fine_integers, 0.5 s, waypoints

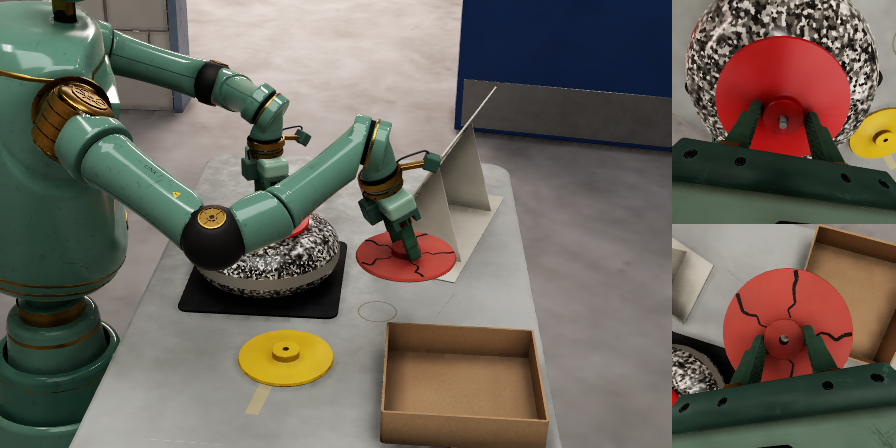R 580 -365 217, 35 7 -93, 15 -99 -2, 45. L 420 -36 141, 0 -1 -100, 16 -99 1, 54. Base. Camera 74 -1718 990, 25 86 -46, 96 -27 1
58041,-36480,21728,-30378,-2250,-5651,4516,41979,-3569,14076,31215,2507,-24,5405,0,0,0

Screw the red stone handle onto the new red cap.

58039,-36473,21799,-30378,-2251,-5662,3521,42096,-3310,16217,31257,2507,-63,5951,5,-19,-1
